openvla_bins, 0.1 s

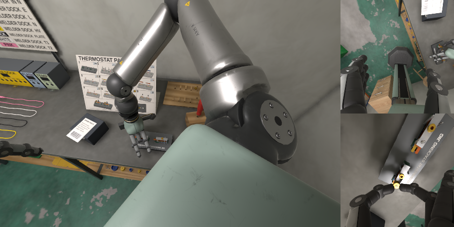R -155 106 658, -1 61 79, 42 72 -55, 9, tips 0 -15 130, 23 101 131, 0 11 131, -23 100 132. L -335 126 252, 0 61 79, 62 -62 48, 126, tips 0 76 145, 23 -74 147, 0 -74 147, -23 -74 147. Base. Head -52 52. Camera 638, 0 -61 -79

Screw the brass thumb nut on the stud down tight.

128 128 128 128 151 158 0 128 128 128 128 127 129 128 128 128 128 127 129 128 128 128 128 128 128 255 128 128 128 128 128 128 128 128 128 128 128 128 128 128 128 128 128
